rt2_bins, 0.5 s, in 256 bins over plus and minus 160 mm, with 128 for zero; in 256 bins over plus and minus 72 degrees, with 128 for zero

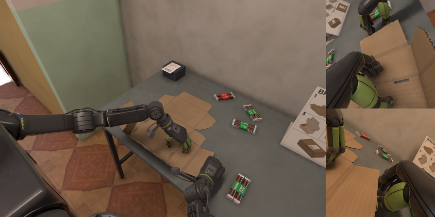R 555 -251 20, 46 11 -88, 89 2 46, 12, tips 14 34 124, 21 62 126, 4 61 125, -12 62 122, -28 64 109. L 543 -86 17, 2 0 -100, -34 94 0, 56, tips 15 -11 124, 21 -83 125, 4 -81 125, -13 -83 122, -28 -85 110. Base. Camera 118 -364 759, 55 47 -70, 65 -76 0

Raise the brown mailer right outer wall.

0 128 138 129 128 128 128 215 128 127 128 128 128 128 128 128 128 128 128 128 128 128 128 128 127 128 128 128 128 151 127 127 128 128 128 128 128 127 128 128 128 128 128 128 128 128 128 128
